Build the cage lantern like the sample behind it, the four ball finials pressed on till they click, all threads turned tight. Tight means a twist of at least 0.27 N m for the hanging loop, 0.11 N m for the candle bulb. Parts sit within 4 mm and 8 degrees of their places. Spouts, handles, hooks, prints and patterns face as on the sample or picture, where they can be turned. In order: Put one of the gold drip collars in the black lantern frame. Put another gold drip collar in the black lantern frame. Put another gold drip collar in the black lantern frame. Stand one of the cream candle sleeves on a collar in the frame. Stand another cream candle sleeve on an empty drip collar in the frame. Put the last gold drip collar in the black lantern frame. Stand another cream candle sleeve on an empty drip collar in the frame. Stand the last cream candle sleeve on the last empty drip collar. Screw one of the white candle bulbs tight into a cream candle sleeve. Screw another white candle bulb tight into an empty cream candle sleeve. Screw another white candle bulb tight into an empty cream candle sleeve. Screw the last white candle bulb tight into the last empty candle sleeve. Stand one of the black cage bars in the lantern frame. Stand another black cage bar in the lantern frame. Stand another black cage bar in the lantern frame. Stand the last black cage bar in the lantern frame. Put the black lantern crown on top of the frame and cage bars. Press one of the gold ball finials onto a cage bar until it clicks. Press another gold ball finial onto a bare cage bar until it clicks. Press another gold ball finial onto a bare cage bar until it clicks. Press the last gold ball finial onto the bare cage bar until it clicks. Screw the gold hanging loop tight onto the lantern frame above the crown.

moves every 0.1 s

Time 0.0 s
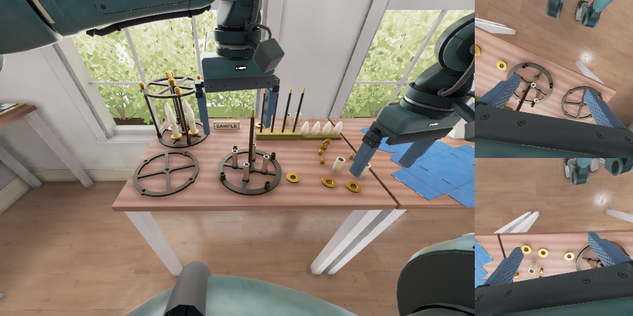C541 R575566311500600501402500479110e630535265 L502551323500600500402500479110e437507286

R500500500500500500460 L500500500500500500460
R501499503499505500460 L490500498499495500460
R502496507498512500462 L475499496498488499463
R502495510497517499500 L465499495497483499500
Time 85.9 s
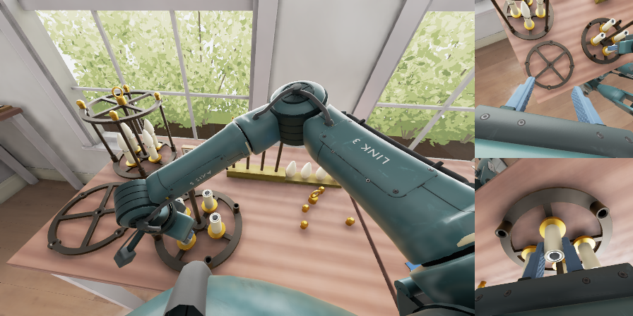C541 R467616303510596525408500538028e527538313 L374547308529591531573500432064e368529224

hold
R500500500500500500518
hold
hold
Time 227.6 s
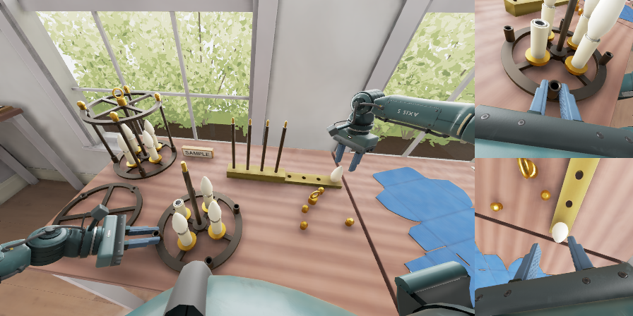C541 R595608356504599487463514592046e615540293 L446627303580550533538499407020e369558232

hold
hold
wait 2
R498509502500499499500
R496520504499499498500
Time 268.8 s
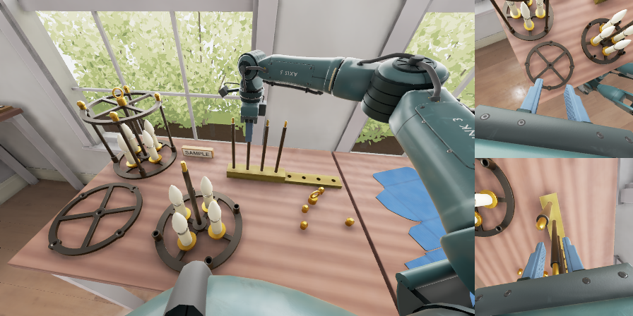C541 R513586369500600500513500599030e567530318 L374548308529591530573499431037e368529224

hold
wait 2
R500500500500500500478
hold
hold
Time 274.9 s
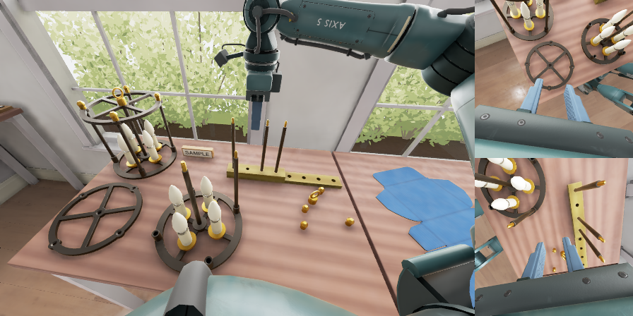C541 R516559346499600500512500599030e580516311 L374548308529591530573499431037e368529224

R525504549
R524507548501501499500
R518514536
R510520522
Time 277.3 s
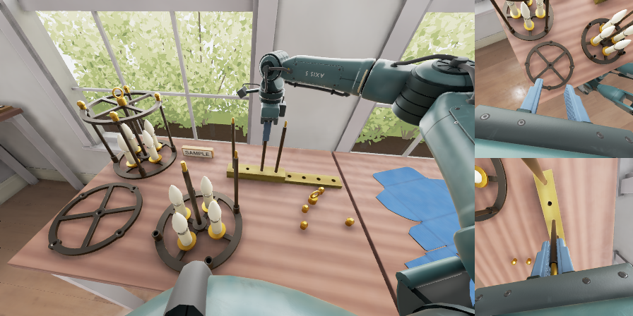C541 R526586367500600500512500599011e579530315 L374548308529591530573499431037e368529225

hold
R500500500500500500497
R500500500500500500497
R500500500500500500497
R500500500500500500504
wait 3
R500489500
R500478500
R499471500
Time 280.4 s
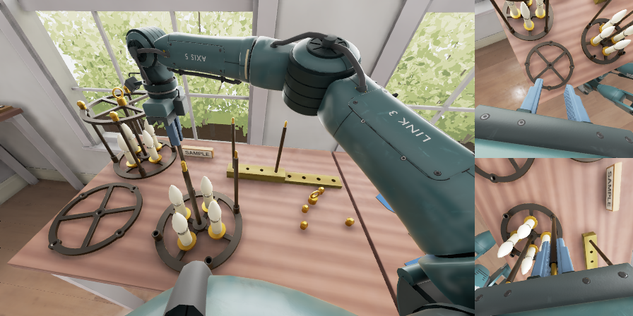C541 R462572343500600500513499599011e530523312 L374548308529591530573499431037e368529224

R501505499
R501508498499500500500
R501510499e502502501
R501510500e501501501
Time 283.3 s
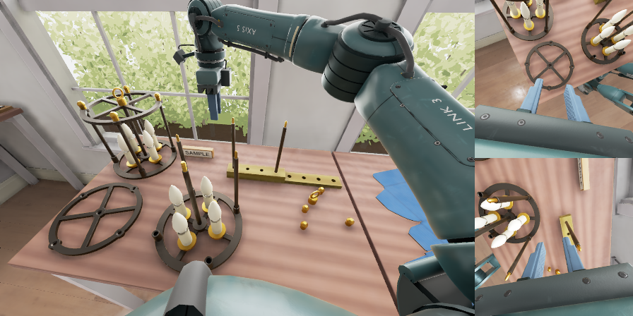C541 R488562360500600500512500599030e546519315 L374548308530591530573499431037e368529224

R530510527
R518517516
R508514507
hold
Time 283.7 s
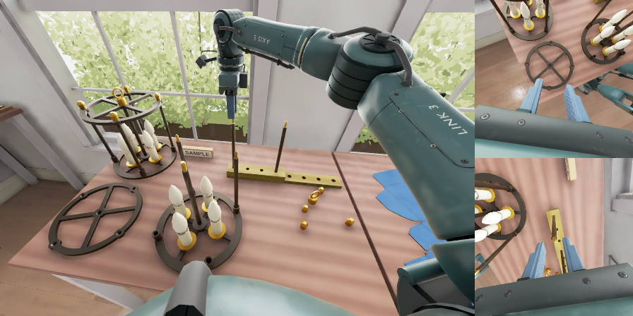C541 R499567370500600499512501599030e549523316 L374548308529591530573499431037e368529224

R499500500501500500500
hold
R500500500
hold
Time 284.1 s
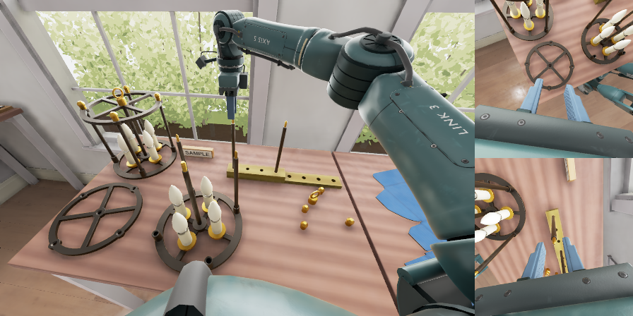C541 R499567371500600500512500599030e549523316 L374548308530591530573499431037e368529224

R500502500
R500512500
R501524500
R502532500
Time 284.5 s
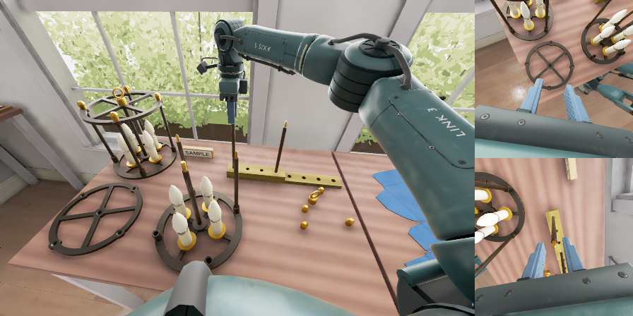C541 R499572371500600500512500599030e551525317 L374548308530591530573499431037e368529224

R501533500
R500529499
R500524499
R500514500
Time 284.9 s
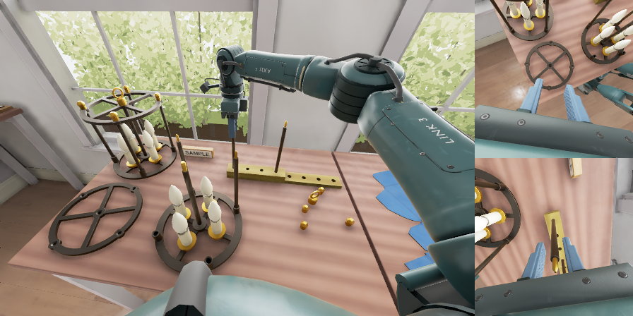C541 R499583370500600500513500599030e553531318 L374548308530591530573499431037e368529224

hold
hold
hold
hold
R500500500500500500478
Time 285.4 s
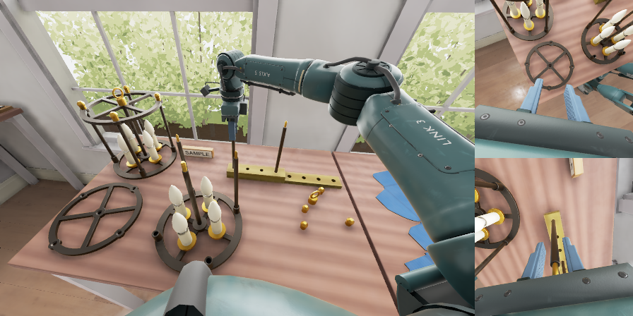C541 R499586370500600500512500599030e553531319 L374548308529591530573499431037e368529224

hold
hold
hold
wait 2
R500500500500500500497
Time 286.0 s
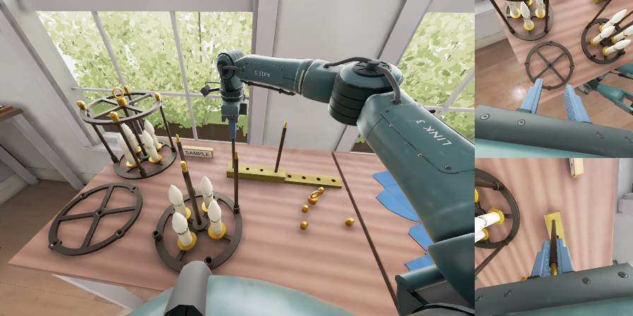C541 R499586370500600500513500599011e553531319 L374548308529591530573499431037e368529224

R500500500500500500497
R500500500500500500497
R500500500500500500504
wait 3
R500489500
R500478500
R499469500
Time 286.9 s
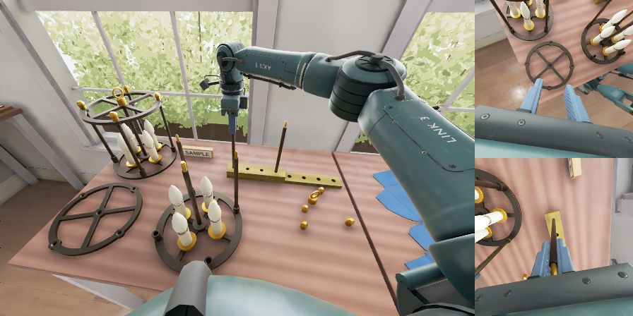C541 R499580370500600500512500599012e552529318 L374548308529591530573499431037e368529224

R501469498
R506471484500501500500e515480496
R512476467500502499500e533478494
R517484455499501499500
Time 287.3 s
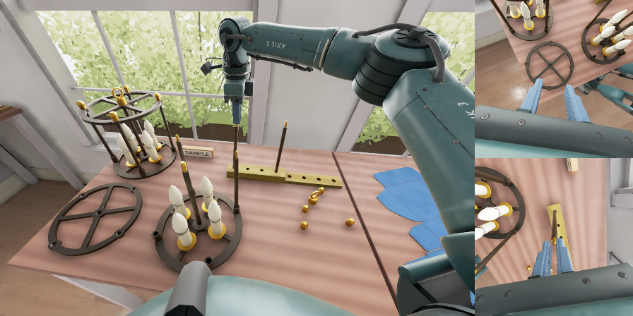C542 R503568363501600504515496599007e559521315 L374548308530591530573499431037e368529223

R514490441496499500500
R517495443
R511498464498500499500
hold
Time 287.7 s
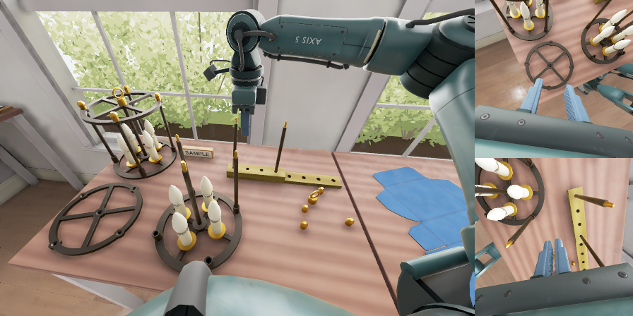C541 R508566344502600501514499599005e574517313 L374548308530591530573499431037e368529224

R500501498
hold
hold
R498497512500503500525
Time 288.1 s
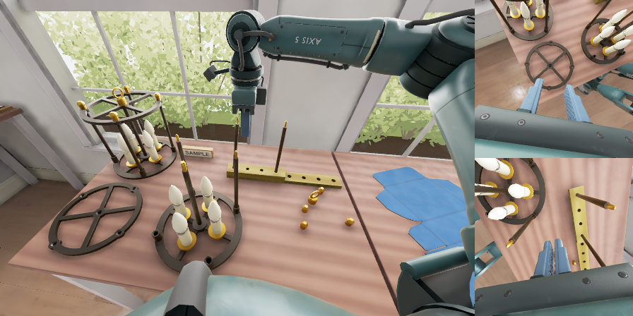C541 R508566344502600500514499599005e574518313 L374548308529591530573499431037e368529224

R495494524500506500500
R492493535500508500500
R490493541501510501500
R490494544501511501500
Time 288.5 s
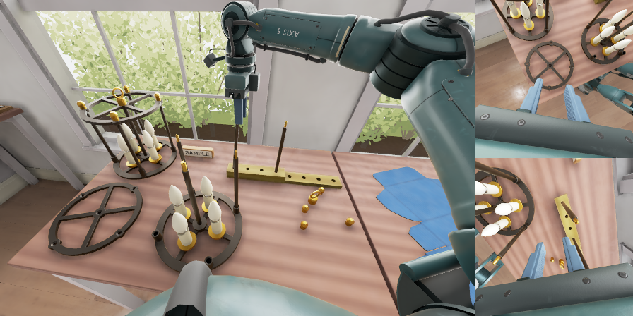C541 R505563358501600500525500597030e564518315 L374548308529591530573499431037e368529224

R490498541501511501500
R493507529501509501500
R496514516501506500500
R499511506
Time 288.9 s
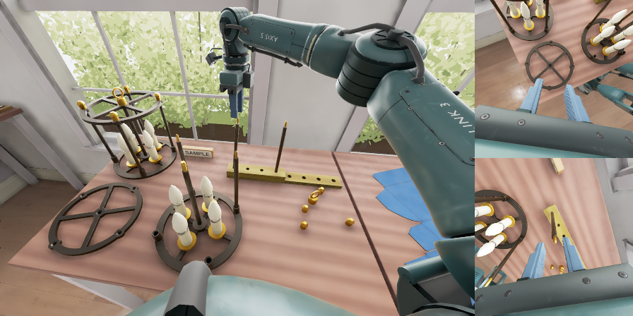C541 R502566370500600499538501593030e552522316 L374548308529591530573499431037e369529224

hold
hold
hold
R501513500
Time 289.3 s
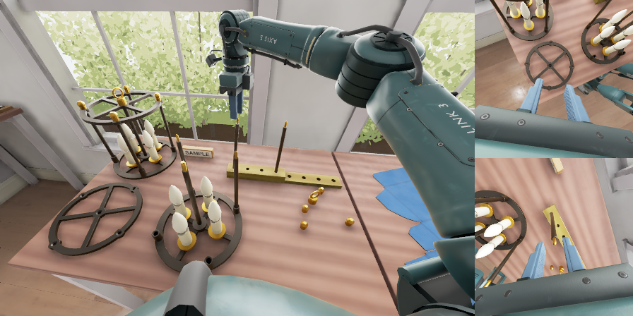C541 R502567370500600500538500592030e552522316 L374548308530591530573499431037e368529224

R502526499500500501500
R502533499
R501533500
R499530500
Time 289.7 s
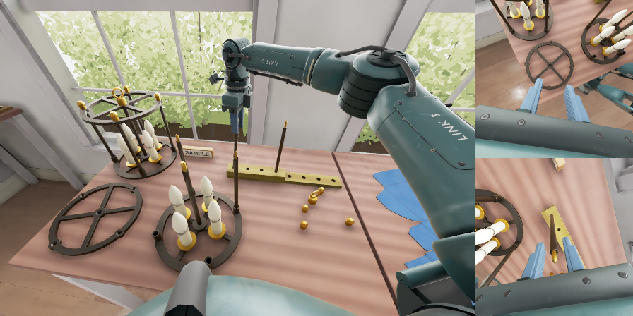C541 R503579370500600500538500592030e556528318 L374548308529591530573499431037e368529224

R499524500
R500514499
hold
hold
hold
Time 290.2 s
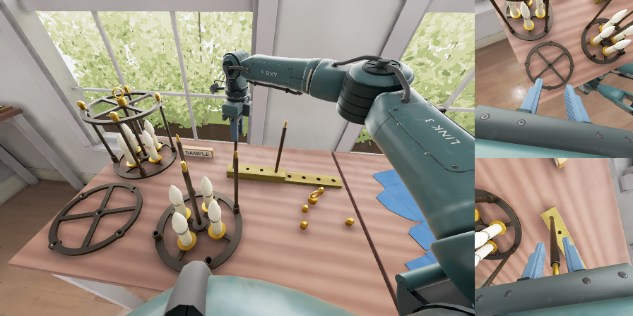C541 R503586370500600500538500592030e556531319 L374548308529591530573499431037e368529224

R500500501500500500476
hold
R500500500
hold
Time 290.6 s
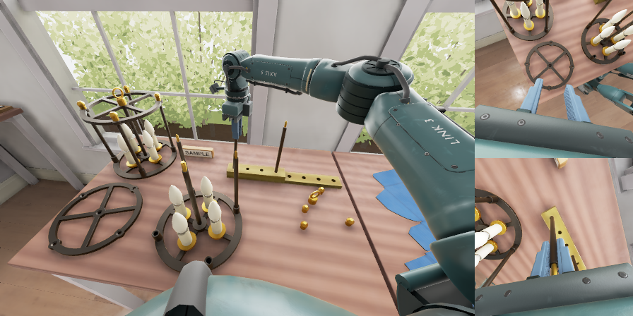C541 R502586370500600499538501593012e556531319 L374548308530591530573499431037e368529224

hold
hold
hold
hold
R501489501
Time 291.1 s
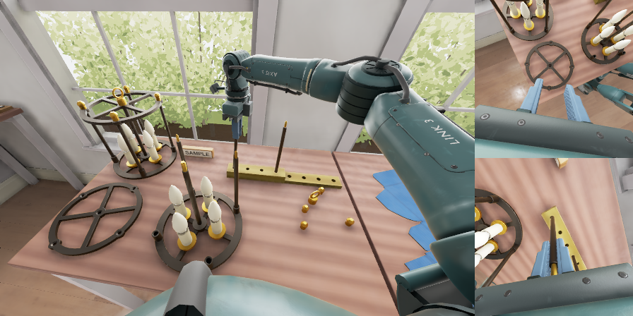C541 R503586370499600499538501592011e556531319 L374548308530591530573499431037e368529224

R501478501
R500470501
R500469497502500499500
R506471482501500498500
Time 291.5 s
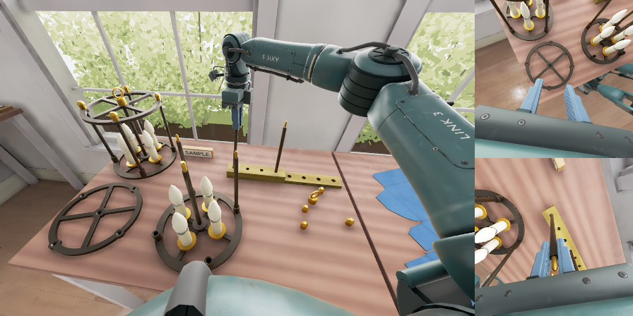C541 R503575370500600500538500592013e556526318 L374548308530591530573499431037e368529224

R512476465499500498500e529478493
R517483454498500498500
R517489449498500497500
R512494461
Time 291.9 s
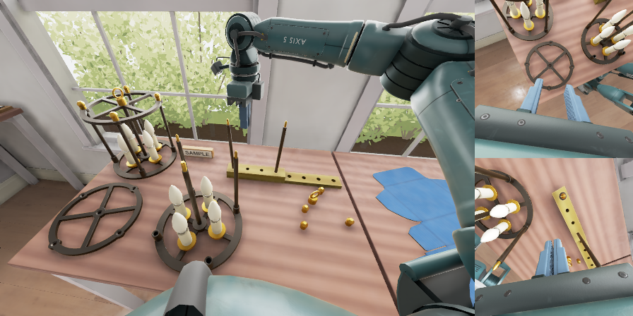C541 R509567352504600500538499593003e570518314 L374548308530591530572499431037e368529224

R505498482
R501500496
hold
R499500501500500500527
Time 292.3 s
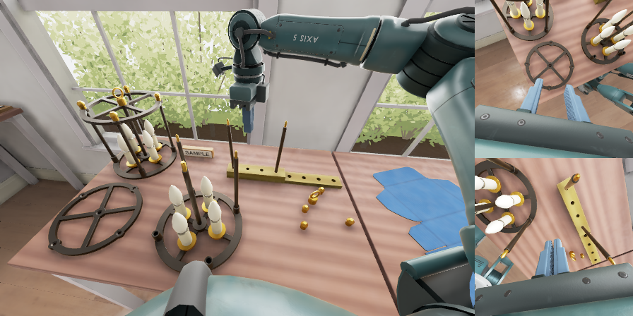C541 R510566348504600499538499592003e573517313 L374548308530591530573499431037e368529224

R495498508500503500500
R489494517500507501500
R483492526501510501500
R479491532501512501500
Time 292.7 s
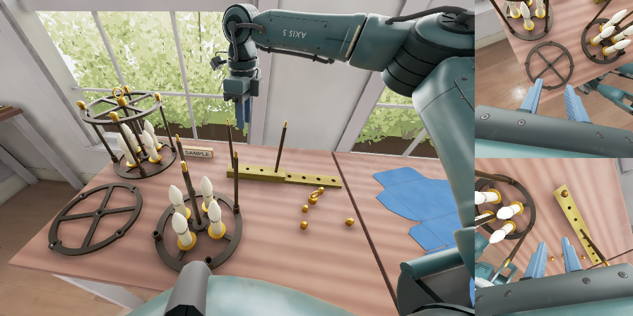C541 R506564354503600499546499589030e566517314 L374548308529591530573499431037e368529224

R477495534501512501500
R476500534502511502500
R483508524502508502500
R491515513501504501500
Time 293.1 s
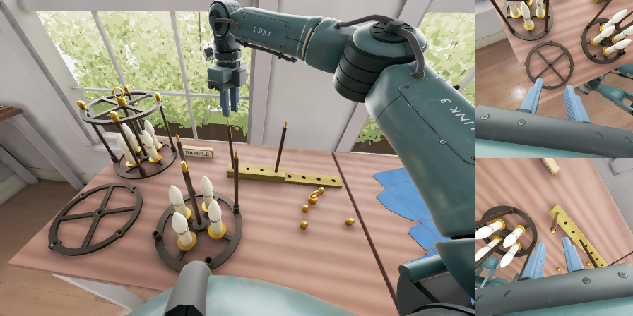C541 R497564367501600499559500580030e549520315 L374548308529591530573499431037e369529224

R498512505501502501500
R499505501
hold
hold
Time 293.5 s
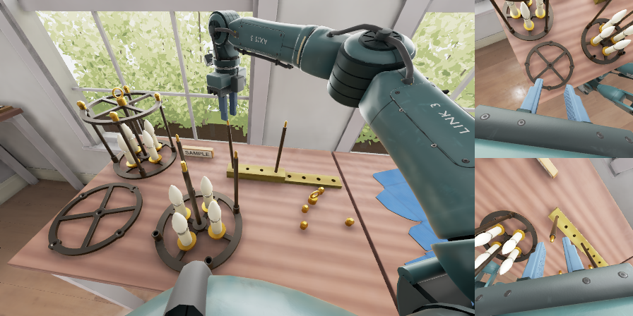C541 R496567368500600500561500579030e549522316 L374548308529591530573499431037e368529224

R498509500502500496500
R497520500503500494500
R498530500502499495500
R502534501
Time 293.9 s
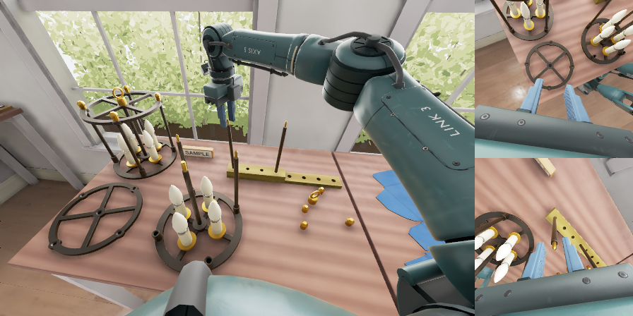C541 R495573368505600503561495579030e547524317 L374548308530591530573499431037e369529224

R503533501
R502528501
R501516500
hold
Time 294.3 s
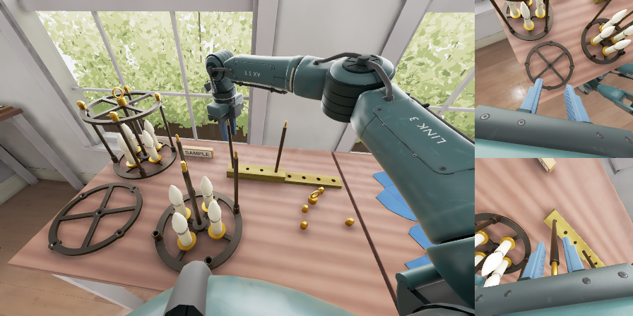C541 R496586369507600503560494580030e549529318 L374548308529591530573499431037e368529224

R500500500
hold
R500500500500500500477
hold
R500499500
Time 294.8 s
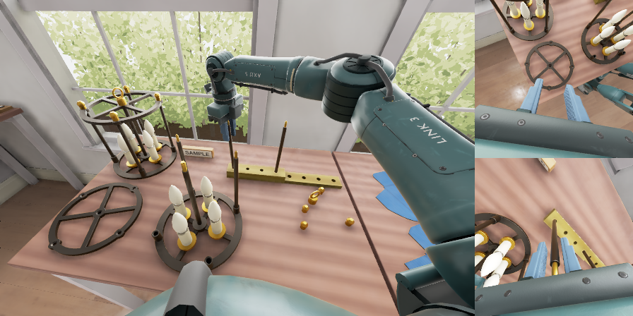C541 R496586369506600503560494580020e549529318 L374548308529591530573499431037e368529224

hold
hold
hold
hold
hold
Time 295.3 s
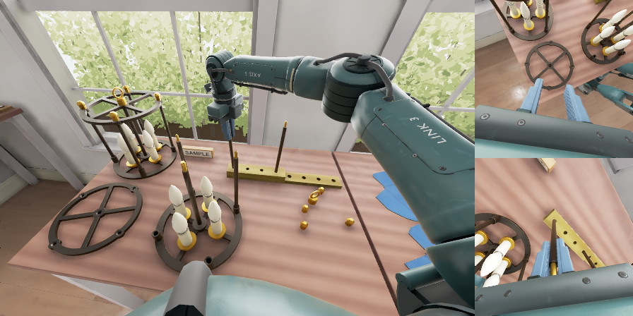C541 R496586369507600503560494580011e549529318 L374548308529591530573499431037e368529224

R500489500
R500477500
R500472500
R500472500
